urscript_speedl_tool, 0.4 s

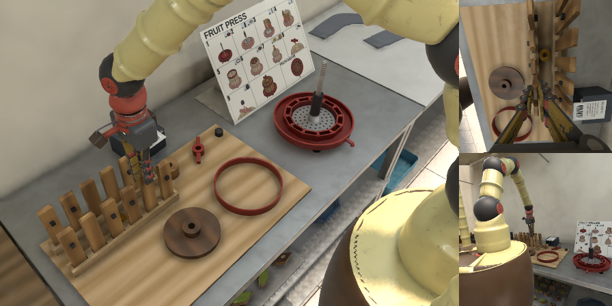R -187 721 617, 1 100 0, -72 1 70, 11. Base. Camera 884, 1 72 69, 100 -1 0

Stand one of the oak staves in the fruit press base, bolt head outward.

speedl(in_tool([-0.002, -0.001, -0.245, -0.01, 0.00, 0.09]), a=5)
rq_move(240)
set_base([0.000, 0.000, 0.000])
